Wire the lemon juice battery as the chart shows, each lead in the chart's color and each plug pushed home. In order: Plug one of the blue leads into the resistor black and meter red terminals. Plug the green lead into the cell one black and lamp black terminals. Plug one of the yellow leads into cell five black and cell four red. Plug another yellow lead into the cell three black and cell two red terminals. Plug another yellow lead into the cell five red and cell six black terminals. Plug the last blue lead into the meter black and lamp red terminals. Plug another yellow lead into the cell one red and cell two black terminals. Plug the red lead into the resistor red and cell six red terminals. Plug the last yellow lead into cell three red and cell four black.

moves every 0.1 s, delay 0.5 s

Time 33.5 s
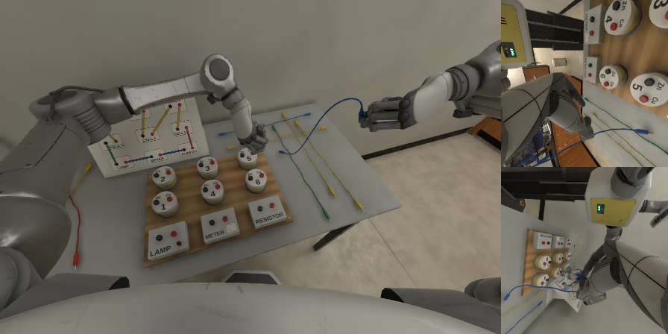C554 R567570341434555551439499421000t518540622i520561624m507549568r489547560e652542261 L512605355570568523501467594012t516470622i518429623m507453580r489457572e404565331

R499490498 L521513509504502502500
R498493499 L516510507503501501500
R498495499 L509506503502501501500
L503502501
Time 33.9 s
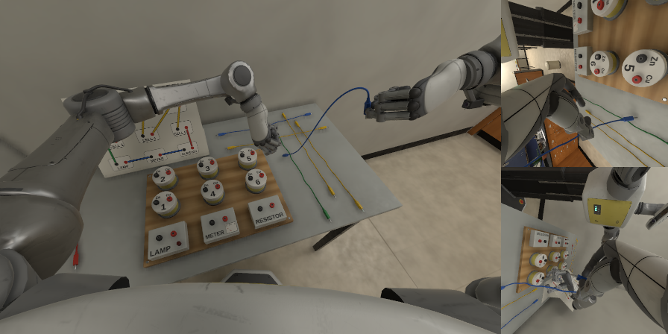C554 R567564341433553551440500420000t518540622i519561624m507548570r489546562e652541261 L523612360569569523506462592012t516470622i518429623m507453580r489457572e416566335

L500499499501500500500
hold
hold
hold
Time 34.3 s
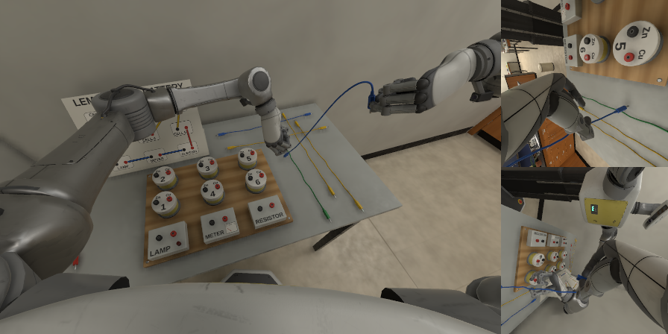C554 R567560341433553551440500420000t518540622i519561624m507547571r489545564e651539261 L532618364568569525510457590012t516470622i518429623m507453580r489457572e427567337

hold
R498499499 L498499499
R497499499 L497499499
hold
